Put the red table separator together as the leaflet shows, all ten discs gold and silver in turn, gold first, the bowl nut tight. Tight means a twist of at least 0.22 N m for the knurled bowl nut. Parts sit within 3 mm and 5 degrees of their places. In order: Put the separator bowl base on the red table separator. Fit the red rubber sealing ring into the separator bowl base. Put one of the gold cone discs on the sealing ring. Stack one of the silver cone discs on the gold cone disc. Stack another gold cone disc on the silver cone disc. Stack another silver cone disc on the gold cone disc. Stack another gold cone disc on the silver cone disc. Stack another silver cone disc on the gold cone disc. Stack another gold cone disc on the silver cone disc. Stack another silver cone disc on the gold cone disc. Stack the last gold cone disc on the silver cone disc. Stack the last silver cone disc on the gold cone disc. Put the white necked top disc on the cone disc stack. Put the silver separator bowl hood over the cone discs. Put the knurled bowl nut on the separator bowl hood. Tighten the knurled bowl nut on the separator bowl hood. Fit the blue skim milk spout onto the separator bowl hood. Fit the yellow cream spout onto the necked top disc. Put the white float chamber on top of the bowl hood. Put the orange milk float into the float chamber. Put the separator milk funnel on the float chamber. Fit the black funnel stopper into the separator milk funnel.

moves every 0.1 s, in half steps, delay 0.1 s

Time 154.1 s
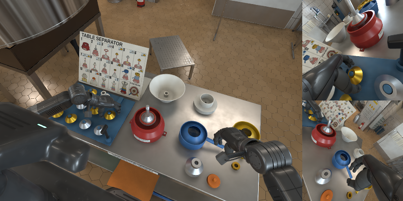C553 R565655312500600501488499599026t515526624i524567625m507567625r490541566l479540559e582611212 L448697378500600500407500463068t515495625i524412625m506412626r490460566l479461559e357658334

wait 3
L499478498500502500500
L499456498
L498450501
L498458501
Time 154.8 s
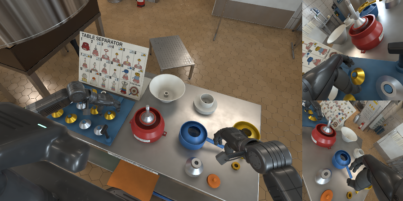C553 R565655312500600501488499599026t515526624i524567625m507567625r490541566l479540559e582611212 L448692377500600500407500463068t515495625i524412625m506412626r490460566l479461559e357656335

L498474501
hold
hold
hold
L500512500
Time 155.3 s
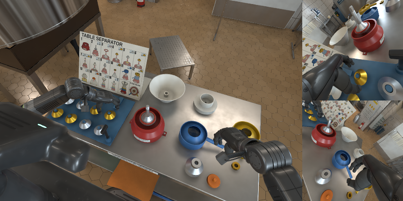C553 R565655312500600501488499599026t515526624i524567625m507567625r490541566l479540559e582611212 L448687377500600500407500463068t515495625i524412625m506412626r490460566l479461559e357654337

L500524500
L500534500500498500500
L498536501
L498532501
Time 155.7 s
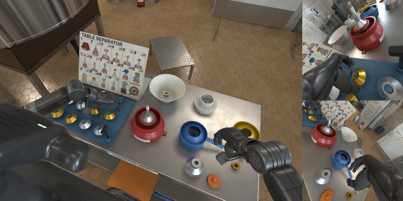C553 R565655312500600501488499599026t515526624i524567625m507567625r490541566l479540559e582611212 L448690378500600500407500463068t515495625i524412625m506412626r490460566l479461559e357656335

L500524500
L500514500
hold
hold
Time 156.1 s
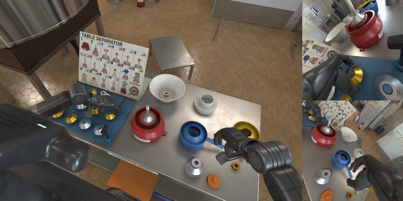C553 R565655312500600501488499599026t515526624i524567625m507567625r490541566l479540559e582611212 L448697378500600500407500463068t515495625i524412625m506412626r490460566l479461559e357658334

hold
Lt500496500i500505500m500505500
hold
Lt500496500i500505500m500505500
Lt500496500i500503500m500503500
